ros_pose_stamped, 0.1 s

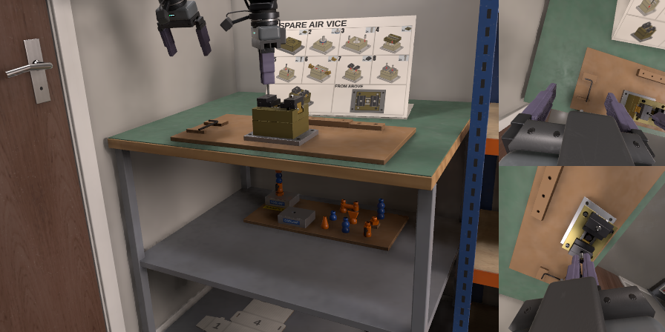R 242 31 155, 1 0 -100, -75 -66 0, 8. L 257 270 222, 37 4 -93, 11 -99 0, 94. Base. Camera -798 -549 341, 80 50 -32, 51 -86 -6
right_pose: {position: {x: 0.2415, y: 0.0312, z: 0.1554}, orientation: {x: 0.912, y: -0.409, z: 0.003, w: 0.000}}
right_gripper: {position: 0.0085}
left_pose: {position: {x: 0.2572, y: 0.2701, z: 0.2216}, orientation: {x: -0.980, y: -0.054, z: -0.191, w: 0.010}}
left_gripper: {position: 0.0940}
base: {forward: 0.0000, left: 0.0000, turn_left: 0.000}

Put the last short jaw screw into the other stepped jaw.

right_pose: {position: {x: 0.2416, y: 0.0307, z: 0.1498}, orientation: {x: 0.912, y: -0.409, z: 0.003, w: 0.000}}
right_gripper: {position: 0.0000}
left_pose: {position: {x: 0.2571, y: 0.2701, z: 0.2215}, orientation: {x: -0.980, y: -0.054, z: -0.191, w: 0.010}}
